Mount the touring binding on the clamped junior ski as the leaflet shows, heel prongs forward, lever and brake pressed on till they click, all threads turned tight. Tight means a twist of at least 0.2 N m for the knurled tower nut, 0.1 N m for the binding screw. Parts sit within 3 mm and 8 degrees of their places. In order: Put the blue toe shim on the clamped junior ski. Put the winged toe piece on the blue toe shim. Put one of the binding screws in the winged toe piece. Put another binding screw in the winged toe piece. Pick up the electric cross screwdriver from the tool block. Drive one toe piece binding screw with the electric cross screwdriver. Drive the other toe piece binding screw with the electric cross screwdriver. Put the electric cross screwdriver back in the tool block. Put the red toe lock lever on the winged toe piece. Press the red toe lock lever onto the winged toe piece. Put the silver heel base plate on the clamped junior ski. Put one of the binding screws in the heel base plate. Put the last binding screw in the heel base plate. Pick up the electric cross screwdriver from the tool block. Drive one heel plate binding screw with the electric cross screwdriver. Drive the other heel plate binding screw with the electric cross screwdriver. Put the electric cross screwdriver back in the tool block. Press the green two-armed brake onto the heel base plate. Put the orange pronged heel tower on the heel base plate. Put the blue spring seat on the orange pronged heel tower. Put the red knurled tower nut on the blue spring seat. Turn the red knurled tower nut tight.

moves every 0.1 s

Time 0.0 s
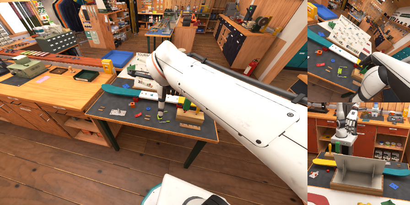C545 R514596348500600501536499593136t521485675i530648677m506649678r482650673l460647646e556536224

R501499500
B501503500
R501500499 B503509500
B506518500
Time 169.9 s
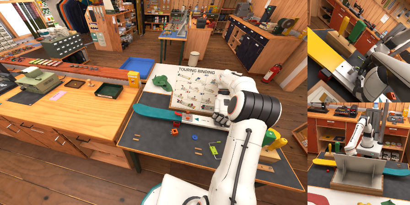C545 R609656360498600495490495401005t524547655i525585657m509561597r486556587l469557577e571563305

Rr500501505l500500504
R500498498m500500507r500500503l500500503
R500494498
R500489499r500500502
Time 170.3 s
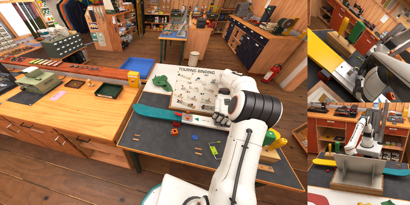C545 R609654359498600495489495401005t524547655i525586657m509562605r486557593l469556583e570563305

R500484500l501500501
R500483499
R500488499
R500496499
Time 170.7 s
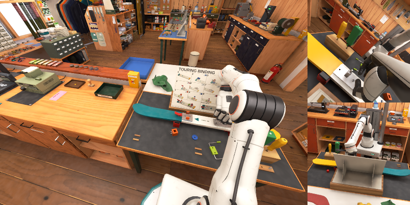C545 R609649360498600496490495401005t524547655i525586657m509562605r486557594l470556584e570561303

hold
hold
R496492490500496500500t500498500i499502500
R492485480500492500500
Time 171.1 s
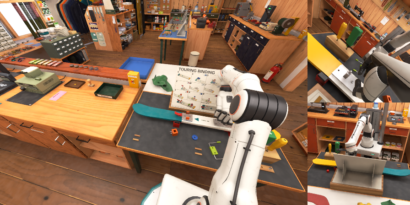C545 R608647357498600495494495400006t524547655i525587657m509562605r486557594l470556584e569560302

R490484471500488500500
R490489466499484500500
R492492464499482501500
R495494461498482501500
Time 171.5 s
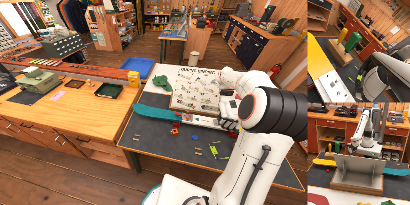C545 R604643345498600495515495401008t524546655i525588657m509562605r486557594l470556584e562547288

R500495461498482500500
R503497462498482500500
R506498462498482500500
R509499463499482500500
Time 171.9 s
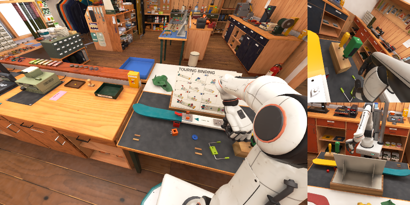C545 R606642328499600493541494409008t524546655i525588657m509562605r486557594l470556584e555538272

R513499465499482500500
R516500466498483500500
R518501469498483499500i500500499
R521501470499482499500
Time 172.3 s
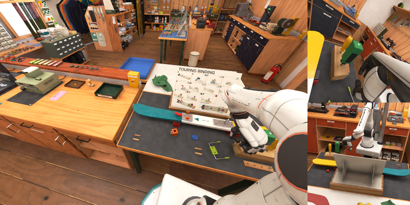C545 R612643314501600492564494424008t524546655i525588657m509562605r486557594l470556584e550534256

R523501472499482499500
R526502474499482499500
R527503478499482499500
R529503479499482499500
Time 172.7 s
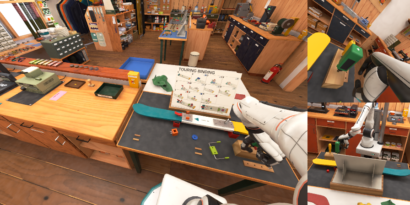C545 R623644303502600492583494444008t524545655i525588656m509562605r486557594l470556584e545533244

R531504481499482498500
R531505484500483498500
R532507486500482498500
R533508488500482498500
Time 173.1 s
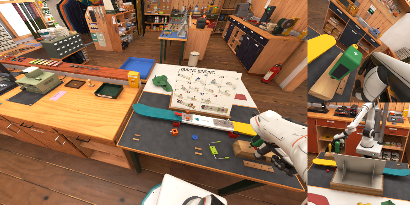C545 R639647295504600492596494472008t524545655i525588656m509562605r486557594l470556584e541533240

R534510490500482498500
R533512493500482497500
R530516495500482497500
R528520497500483497500
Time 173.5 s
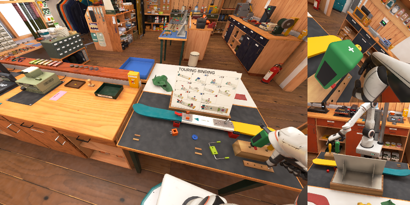C545 R653654292507599493600493499008t524545655i525588656m509562605r486557594l470556584e544533243

R521522499500485497500
R513522501500487498500
R507521502501491498500
R503519502501496498500
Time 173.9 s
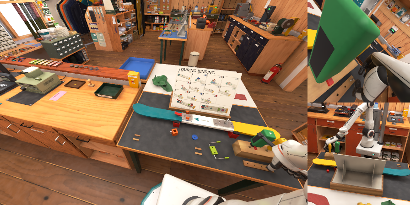C545 R658664293509599494598492516008t524545655i525588656m509562605r486557594l470556584e552533248

R501511501501499499500
hold
hold
hold
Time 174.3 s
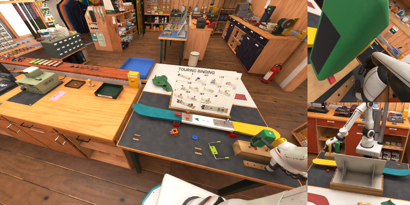C545 R658666293510599495598491516008t524545655i525588656m509562605r486557594l470556584e555534249

hold
hold
R499500500
hold
hold
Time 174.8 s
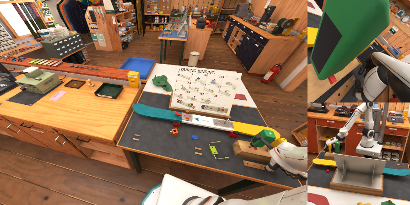C545 R658666293510599495598491516008t524545655i525588656m509562605r486557594l470556584e555534249

hold
R500506502
R500512502
R500512501
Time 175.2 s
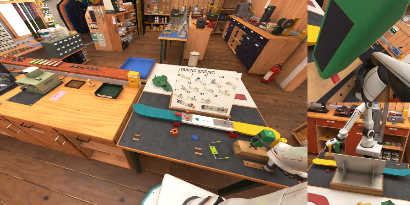C545 R658669294510599495598491516008t524545655i525588656m509562605r486557594l470556584e557534251

R500508500
R499504500
hold
hold
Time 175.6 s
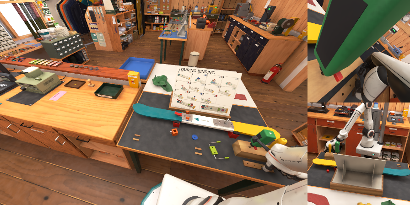C545 R658671294510599495598491516008t524545655i525588656m509562605r486557594l470556584e559534252

Rt500503500i500498500
Rt501505500i501496500
Ri500496500
Rt500504500i500495500
Ri500495500
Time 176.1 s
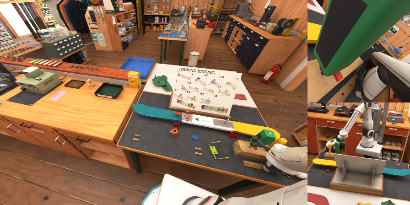C545 R658671294510599495598491516002t525550655i525584656m509562605r486557594l470556584e559534252

Rt500503500i501495500
Rt500503500i501495500
Rt500504500i500495500
Rt500504500i500495500
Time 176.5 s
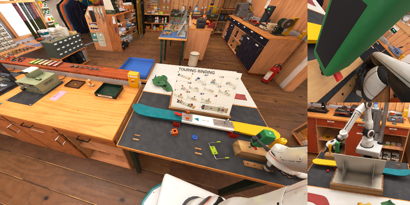C545 R658671294510599495598491516000t524553655i526578657m509562605r486557594l470556584e559534252

Rt500500499i500499499
Rt501502498i501497498m499500498r500500498l500500499
R500500500t501503497i501496497m500499495r500500496l500500496
Rt501504498r500500496l501500496
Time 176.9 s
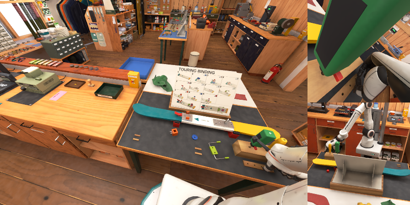C545 R658671294510599495598491516000t524553655i526578657m509562603r486557592l470556583e559534252

Rm500500495r500500496l501501496
Rm500500495r500500496l501501497
Rr500500496l500501497
Rm500500496r500501496l500501497
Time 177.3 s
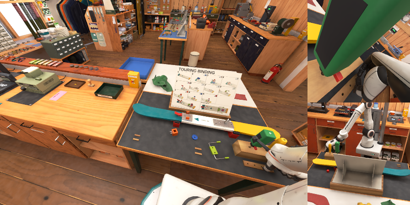C545 R658671294510599495598491516000t524553655i526578657m509561596r486557587l470557578e559534252

R500499500m500501496r500501496l500501497
R500495500
R500490499m500501497r499501497l500501498
R499482499500499500500
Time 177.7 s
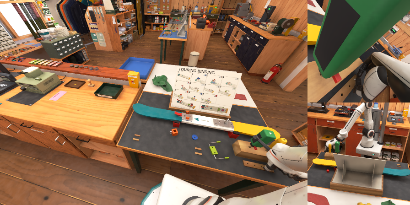C545 R658669294510599495598491516000t525553655i526578657m509562592r486558583l470558575e557534251

R499476499499498500500m500501499r499502498
R499469500499497500500
R499465500500496500500
R499462500500495500500
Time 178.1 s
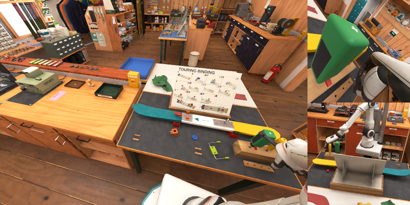C545 R658656294511599495597490520000t524553655i526578657m509563591r485559581l469559574e547533245

R499461502500495501500
R499460504500495501500
R498456507500494501500
R497451510500493501500
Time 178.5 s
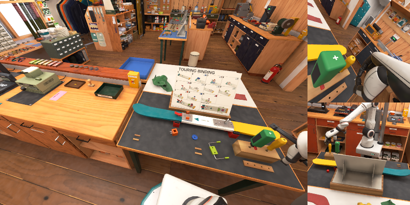C545 R657638295511599495596490528000t525553655i526578657m509563591r485559581l469559574e537533240

R496449516501493501500
R495450524501493502500
R493457533500493502500
R491467541500493502500
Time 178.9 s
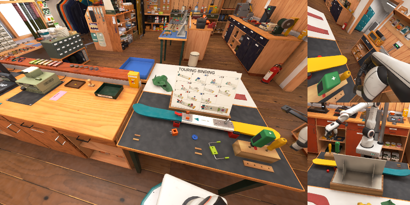C545 R655617305511599497592491538000t524553655i526578657m509563591r485559581l469559574e534534237

R489480547501493502500
R487494550501493501500
R485507550501493501500
R484517549501493502500
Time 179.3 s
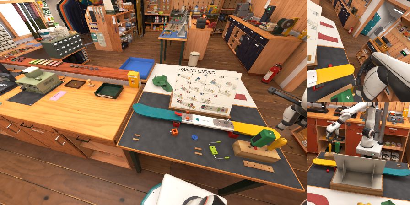C545 R650613327510600498588493547000t525553655i526578657m509563591r485559581l469559574e541533240

R483526545502493502500
R480533541502492501500
R478536535502492501500
R477540531502493501500
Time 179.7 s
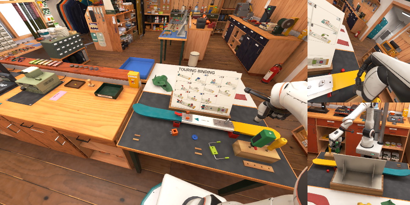C545 R641626345508600499582494557000t525553655i526578657m509563591r485559581l469559574e548533247

R477542526502493501500
R475544521501493501500
R479540514501495501500
R485535507502497501500
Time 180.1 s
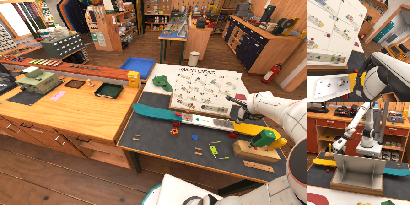C545 R632644354507600500576495564000t525553655i526578657m509563591r485559581l469559574e553534254

R492523502502498501500
R497510499
hold
hold
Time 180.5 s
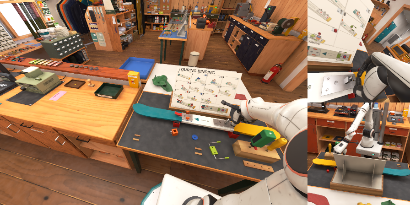C545 R629651355506600501575495566000t525553655i526578657m509563591r485559581l469559574e554534256

hold
hold
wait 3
R500503498
R500505498
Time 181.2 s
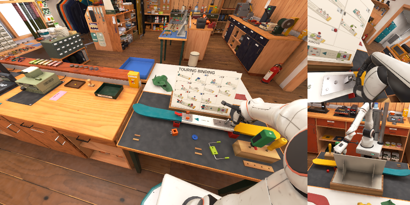C545 R630651355506600501575495566000t525553655i526578657m509563591r485559581l469559574e554534256

R500505499
R501502500
R501501499
R501501499
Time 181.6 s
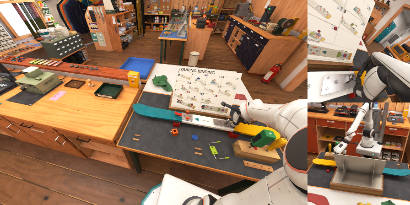C545 R630653355506600501575495566000t525553655i526578657m509563591r485559581l469559574e554535257

R501501499
R501501500
R500501500
R499502499t500503499i501495497r500501500
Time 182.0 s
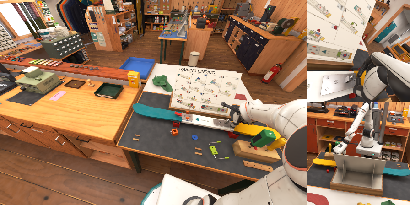C545 R630653355506600501575495566000t525553655i526578657m509563591r485559581l469559574e555535258

R499501499
hold
hold
R499500499
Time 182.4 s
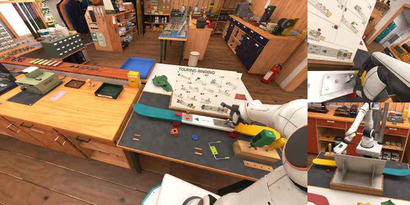C545 R630654355506600501575495566000t524553655i526577656m509563591r486560582l469559574e555535258

R498501499
R499502499
R500503499
R500504499
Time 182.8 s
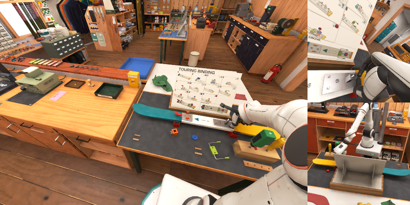C545 R630655355506600501575495566000t524553655i526577656m509563591r486560582l469559574e555535258

R499503499i500497499
Rt500501500i500499500
Rt500499500i500501500
Rt500498500i500501499
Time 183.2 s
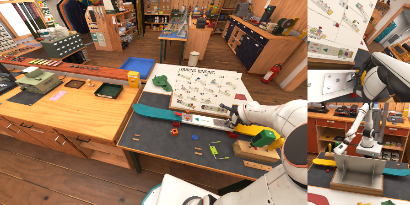C545 R630656355506600501575495566000t524553655i526578657m509563591r486560582l469559574e555535259

R500500499t500497500i500502499
Rt500496500i500502499
Rt500494500i499506500m500500503r500499502l500499502
Rt500497500m500501505r500497504
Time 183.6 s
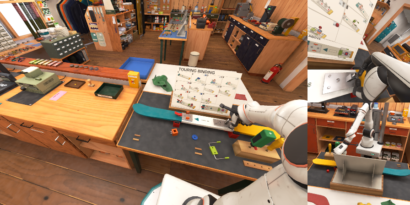C545 R630656355506600501575495566004t524548655i526582656m509563593r486559583l469558575e556535259

Rm500501506r500496505l501496505
Rm500498509r500497505l501497505
R500498499i500501500r500498504l501498505
R500494499m499498505r500500503
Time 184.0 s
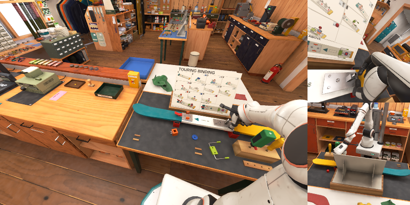C545 R630656355506600501575495566005t524547655i525585656m509562602r486556588l469555580e555535259

R500489500m499500503r500500503l501500503
R499484500m500501503
R499483499r500501502l501500502
R500488499r500501502l500501502
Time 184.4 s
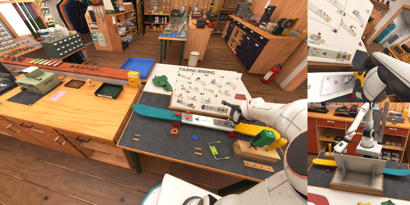C545 R630649355506600501575495566005t524547655i525586656m509562605r486556592l470555583e553534256

Rr500501502
hold
hold
Ri500500501
Rt500496505i499505507m499500506
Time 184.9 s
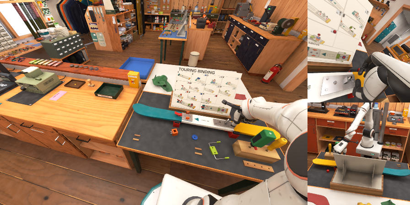C545 R630649355506600501575495566006t524547655i525586657m509562605r486557593l470556585e553534256

Rt500479517i498524519m498507531
Rt500459522i501546521m496539562
Rt500451515i504549512m498571563
Rt499458503i509535501m499571538
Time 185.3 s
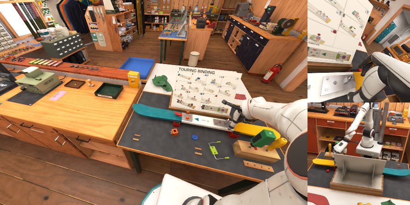C545 R630649355506600501575495566103t524501678i527638679m506613675r486557593l470556585e553534256

Rt497476498i508516498m503548511
Ri505507498m503524500
hold
Rt500499500i501501500
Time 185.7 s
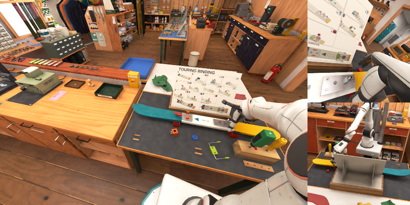C545 R630649355506600501575495566136t521485675i533648677m509648678r486557593l470556585e553534256

hold
hold
R499486498t500504501i500494501m500496500
R498473495t500509501i500488501m500491500
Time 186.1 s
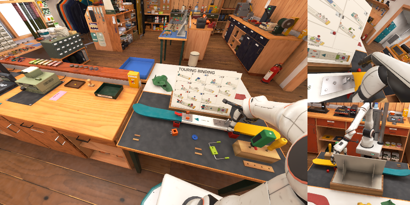C545 R629647355506600501575495566136t521485675i534647678m509648678r486557593l470556585e552534254

R497467490t500514501i500487500m500487500
R496471486499498500500t500513501i500488500m500487500
R496472483499494501500i500488500m500487501
R496474480499491502500i500487500m500487500
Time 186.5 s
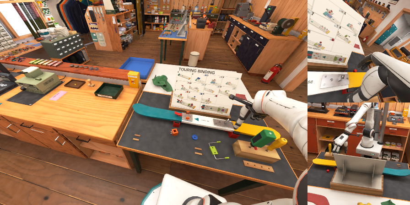C545 R628633348506600501571495570106t522501678i534628678m509630678r486557593l470556585e546533245

R498475478499489502500t500501498i500488500m500488500
R499476477499488502500t500507499i500488500m500488500
R500477476499488502500t500510500i500488500m500488500
R501477475499489501500t500511500i500495500m500488500
